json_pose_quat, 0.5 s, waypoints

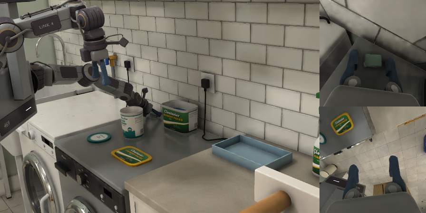R 413 -94 404, 3 10 -99, 59 -80 -7, 72. L 432 695 21, 40 68 -62, 86 -51 0, 64. Base. Camera 757 -1234 678, -14 94 -30, 99 13 -6
{"right": {"position": [0.413, -0.094, 0.404], "rotation": [0.045, -0.950, -0.309, -0.029], "gripper": 0.072}, "left": {"position": [0.432, 0.695, 0.021], "rotation": [0.218, -0.782, -0.445, -0.378], "gripper": 0.064}, "base": [0.000, 0.000, 0.000]}

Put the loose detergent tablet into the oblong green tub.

{"left": {"position": [0.432, 0.696, 0.018], "rotation": [0.219, -0.782, -0.445, -0.379]}}
